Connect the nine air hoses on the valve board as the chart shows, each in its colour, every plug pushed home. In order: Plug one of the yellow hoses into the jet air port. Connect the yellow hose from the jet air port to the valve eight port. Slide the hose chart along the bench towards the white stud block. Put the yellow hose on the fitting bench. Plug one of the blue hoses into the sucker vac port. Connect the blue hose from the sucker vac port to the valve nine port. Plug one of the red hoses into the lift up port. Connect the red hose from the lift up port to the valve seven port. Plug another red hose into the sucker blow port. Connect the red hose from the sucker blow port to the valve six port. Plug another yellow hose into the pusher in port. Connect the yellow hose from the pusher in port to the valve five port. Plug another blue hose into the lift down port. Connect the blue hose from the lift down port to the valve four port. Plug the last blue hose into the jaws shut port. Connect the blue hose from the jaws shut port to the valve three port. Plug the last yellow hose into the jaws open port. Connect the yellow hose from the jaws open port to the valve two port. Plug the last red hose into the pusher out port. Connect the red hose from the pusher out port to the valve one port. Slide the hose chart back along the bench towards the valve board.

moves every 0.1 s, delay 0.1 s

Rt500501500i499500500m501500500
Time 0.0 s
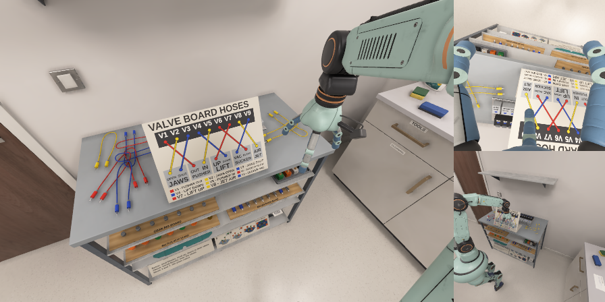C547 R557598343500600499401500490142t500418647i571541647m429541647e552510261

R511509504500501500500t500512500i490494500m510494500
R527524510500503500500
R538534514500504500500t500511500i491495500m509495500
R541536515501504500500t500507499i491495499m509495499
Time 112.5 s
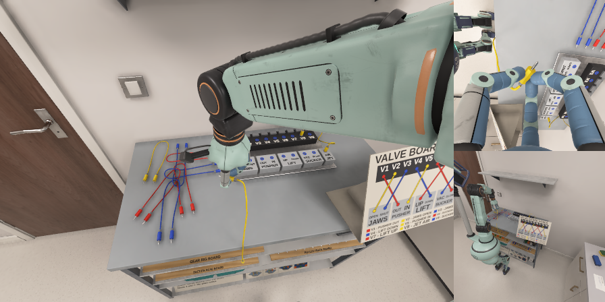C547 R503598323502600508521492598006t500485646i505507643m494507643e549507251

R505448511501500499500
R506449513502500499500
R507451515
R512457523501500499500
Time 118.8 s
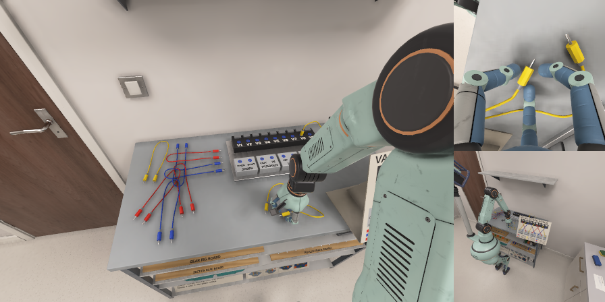C547 R552661325500600499485501599029t500477647i519511647m481511646e551521286

Rt500501500
R500498500
R500494500
R500488500
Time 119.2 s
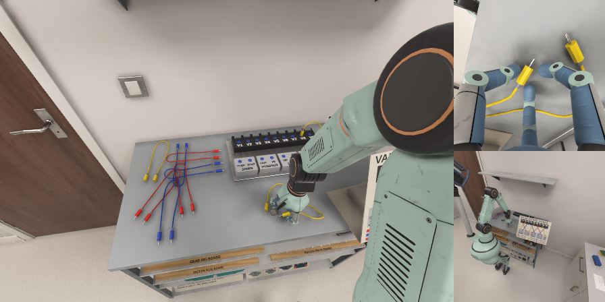C547 R552661325500600499485501599028t500478647i519511646m481511647e551521286

R500481500
R491477498500495500500
R474478495500488501500
R459484492499482501500
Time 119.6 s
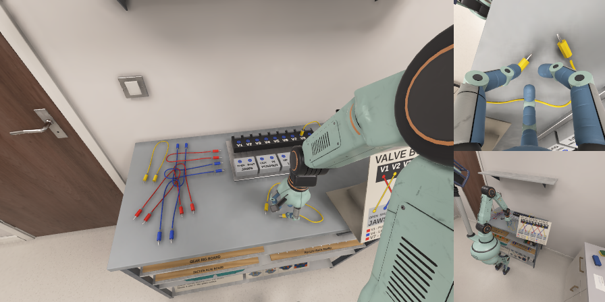C547 R549652325500600500480500598028t500478647i519511646m481511647e550517279

R452493491499479501500
R449500491499477501500
R449502490499477501500
R448503490499477501500
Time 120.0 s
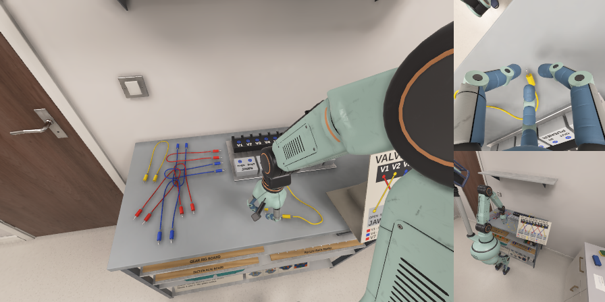C547 R529650321500600499450501587028t500478647i519511646m481511647e545515275

R447503490499476501500
R447502490499476501500
R448503489500477501500
R448503490500477502500
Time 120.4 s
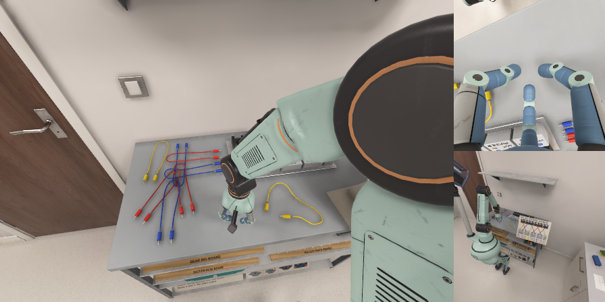C547 R507651317501600498423502564028t500478647i519511646m481511647e536517276

R448503490500477501500
R448502490500477501500
R448502489500477501500
R449503490500477501500
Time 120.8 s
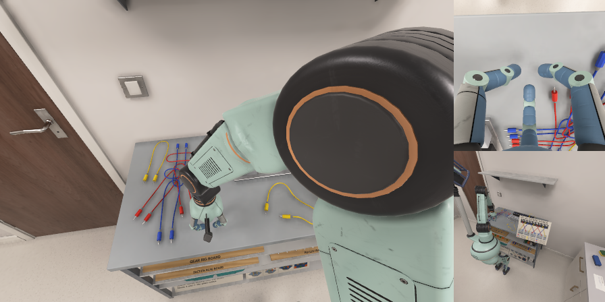C547 R484652313501600498406502535028t500478647i519511646m481511647e525520277

R448503490500477501500
R448502490501477501500
R449502489501478501500
R460502491501483501500
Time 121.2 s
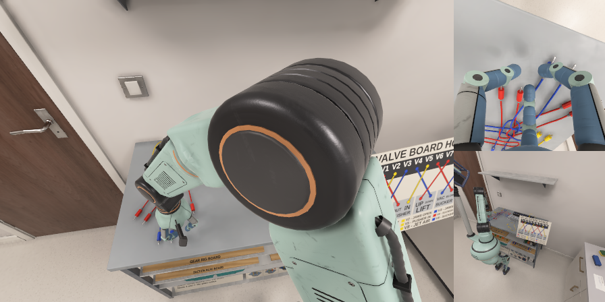C547 R462653308501600499400501501028t500478647i519511646m481511647e513525277

R481501496500491501500
hold
hold
R500500500
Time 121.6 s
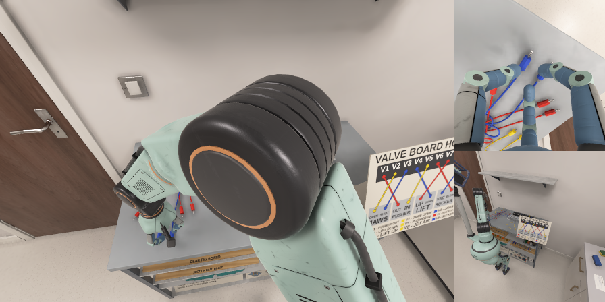C547 R454653307501600500401501489028t500478647i519511646m481511647e507529276

R501505500t500502499i498499499m503498499
R503514501501501501500t500506498i492495497m508495497
R504519502t500503499i497498499m504498498
R502519501t500506498i492496497m508496496
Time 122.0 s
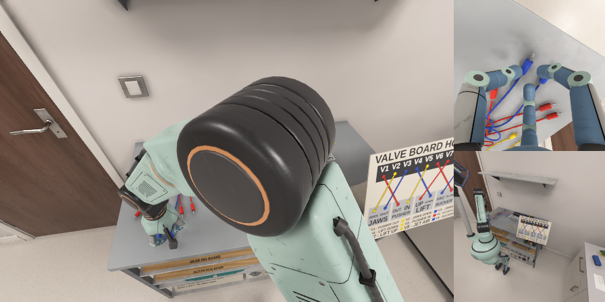C547 R455657307500600500401500490020t500482645i515509645m485509645e507529277

R500514500t500497502i503502502m496502502
R500508500
R500503500
Ri503501501
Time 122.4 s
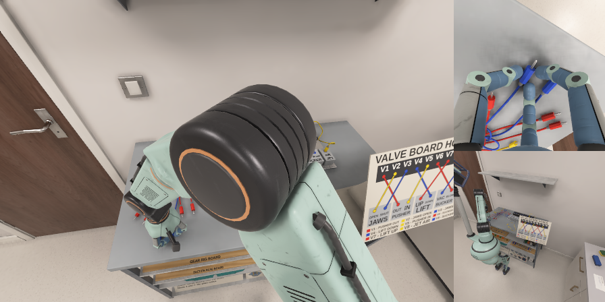C547 R455662307500600500401500490022t500481646i516510646m484509646e505532279

hold
Rt500498500
Rt500497500
hold
Rt500498501
R501501499
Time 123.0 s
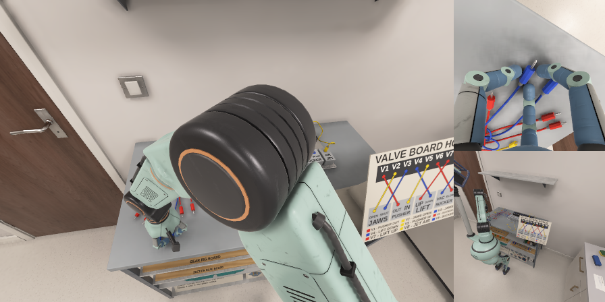C547 R455662307500600500401500490025t500479646i517510646m482510647e504532279

hold
R500501499i501501501
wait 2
Rt500504500i496498500m505498500
Rt500505500
Ri495497500
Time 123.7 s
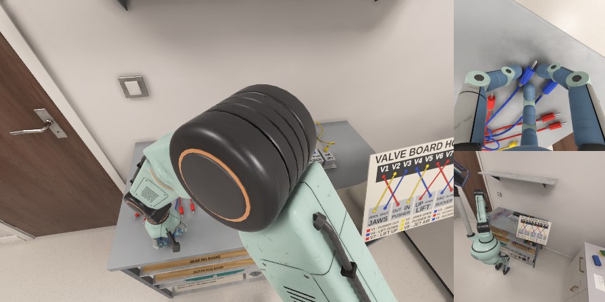C547 R455662307500600500401500490022t500481647i516510647m484509647e504532279

Rt500505500i496497500m505497500
Rt500503499i496498498m504497498
Rt500509495i489493493m511493493
Rt500515492i482489488m517489488
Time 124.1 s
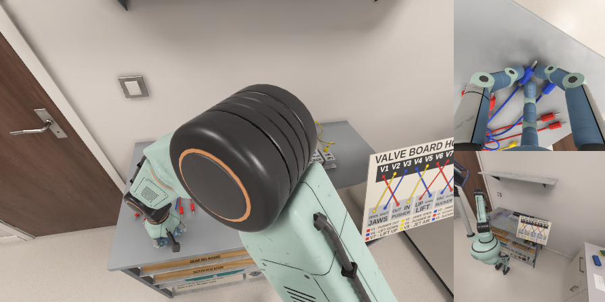C547 R455662307500600500401500490016t500483647i514508647m488508647e504532279

Rt500516491i482488488m516489489
Ri487490491m513490491
hold
hold
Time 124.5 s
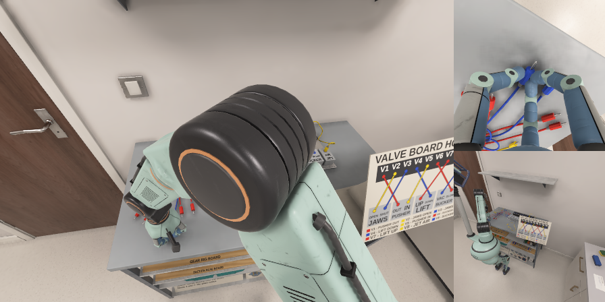C547 R455662307500600500401500490006t500485646i506507643m494507643e504532279

R500494500
R500485502500502500500
R500472512500510500500
R499462522499518501500
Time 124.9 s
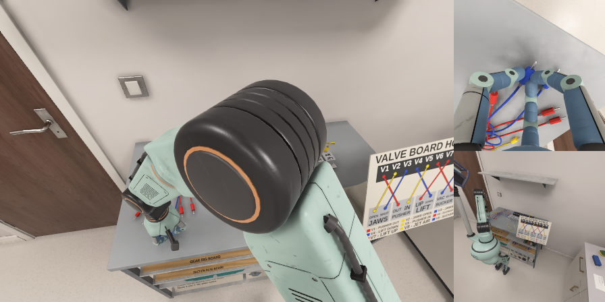C547 R455657308500600500400500493006t500485646i506507643m494507643e506531278

R499457528499522501500
R499457529500523500500
R498457528500523499500
R498456528500523500500
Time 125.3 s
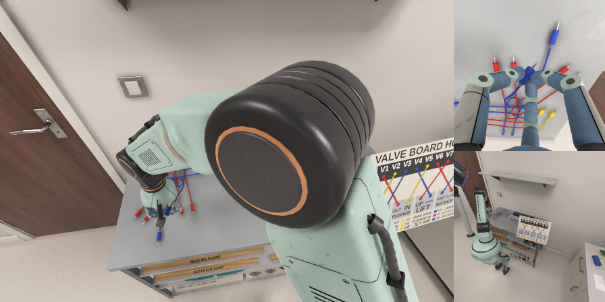C547 R455639320499600500403499525006t500485646i506507643m494507643e512526277

R499457527501523502500
R499456527503523504500
R499455526506523507500
R499455526508523510500
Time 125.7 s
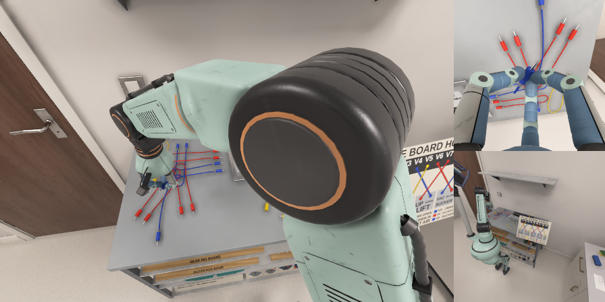C547 R454620331495600504418494557006t500485646i506507643m494507643e517524277

R499456525508522511500
R498456524507522511500
R498456524506523512500
R498455524506522513500
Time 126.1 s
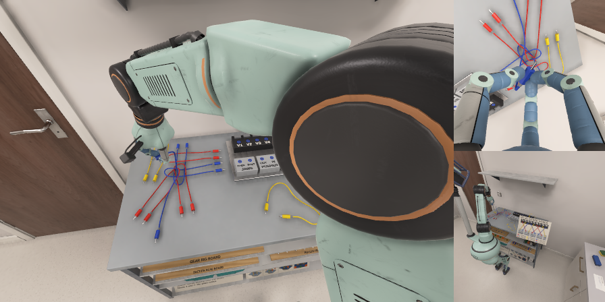C547 R453601343483597519444475579006t500485646i506507643m494507643e524519273

R498454523506522514500
R499454521505521514500
R504454518504519513500
R511454514504517511500
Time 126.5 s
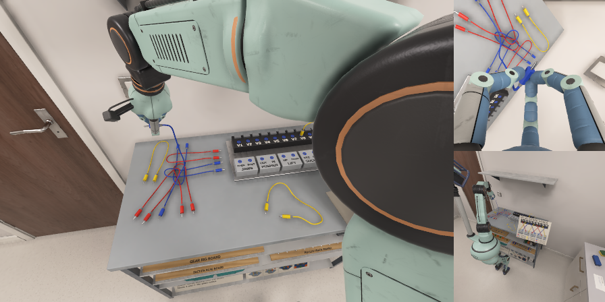C547 R452581353473590533478461589006t500485646i506507643m494507643e529516270

R520457504501510505500
R528460495497503498500
R534468486493500493500
R535477482492500491500
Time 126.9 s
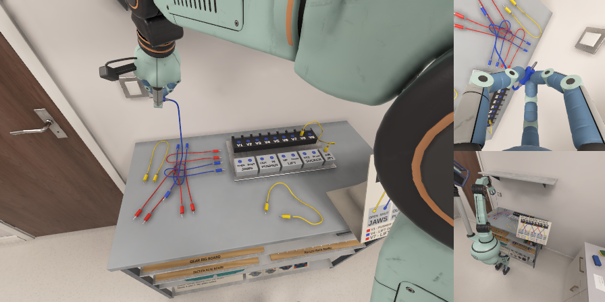C547 R462562354473589536491461592006t500485646i506507643m494507643e535513266

R523487487494500494500
hold
hold
hold
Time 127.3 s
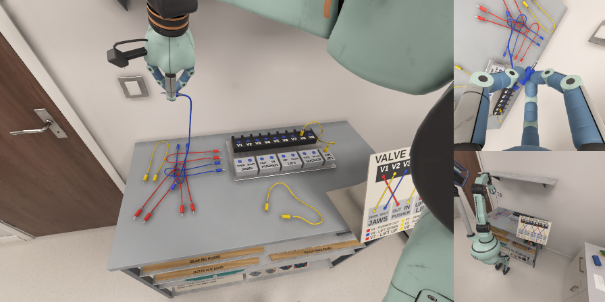C547 R470557349479593529489468594006t500485646i506507643m494507643e538512264

hold
hold
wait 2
R501500499
R501500499
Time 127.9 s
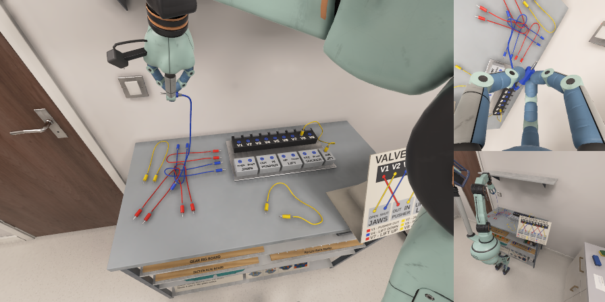C547 R470558349479593529489468594006t500485646i506507643m494507643e538512264

hold
hold
R500478499498500498500
R503458496496500497500
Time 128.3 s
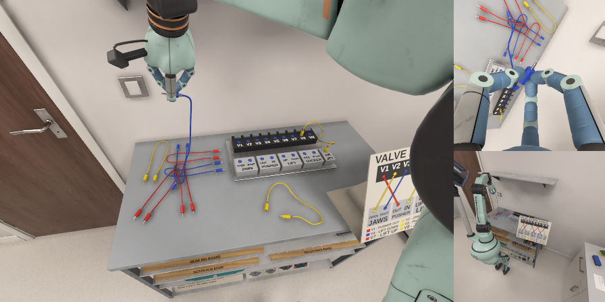C547 R470557349480594529489469594006t500485646i506507643m494507643e538512264

R513462484493500495500
R524479471490500493500
R531497463489500492500
R530509464489500492500
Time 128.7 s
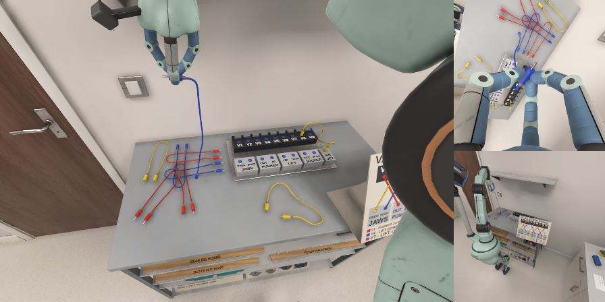C547 R477543340487597518487480597006t500485646i506507643m494507643e536512265

R519510477
R507504493497500498500
hold
hold
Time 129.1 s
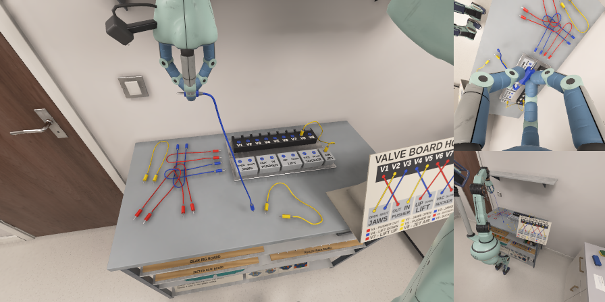C547 R484546332493599511486488598006t500485646i506507643m494507643e541510260

hold
R500500499
hold
hold
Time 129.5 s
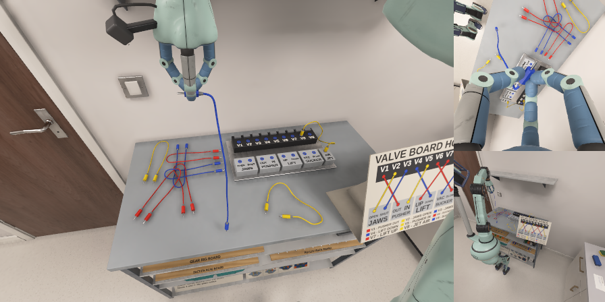C547 R484547332493599510486489598006t500485646i506507643m494507643e540510260

hold
hold
hold
hold
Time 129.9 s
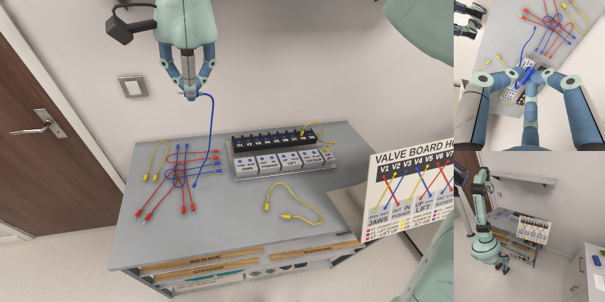C547 R484547332493599510486489598006t500485646i506507643m494507643e541510260

hold
hold
hold
hold
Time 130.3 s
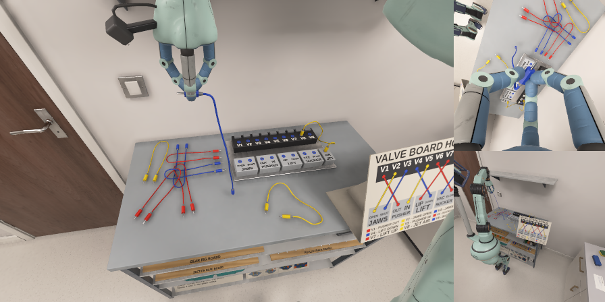C547 R484547332493599510486489598006t500485646i506507643m494507643e541510260

hold
hold
hold
hold
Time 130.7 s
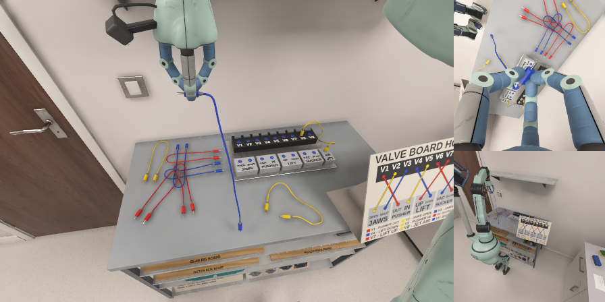C547 R484547332493599510486489598006t500485646i506507643m494507643e541510260

hold
hold
hold
hold
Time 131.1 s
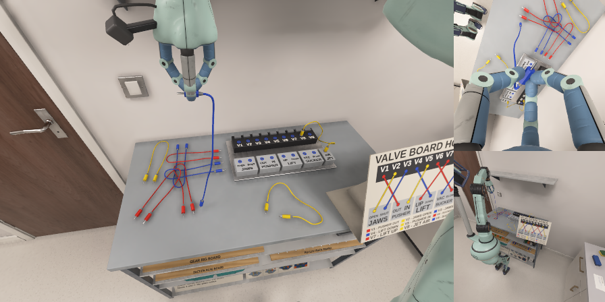C547 R484547332493599510486489598006t500485646i506507643m494507643e541510260

hold
hold
hold
hold
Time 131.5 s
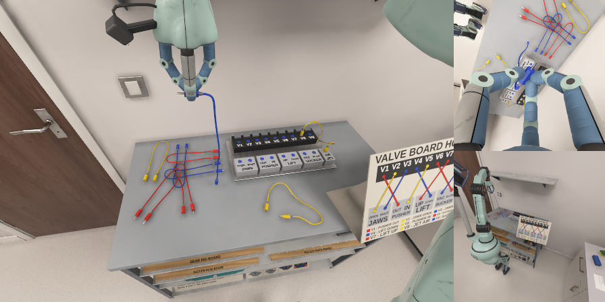C547 R484547332493599510486489598006t500485646i506507643m494507643e541510260

hold
hold
hold
hold
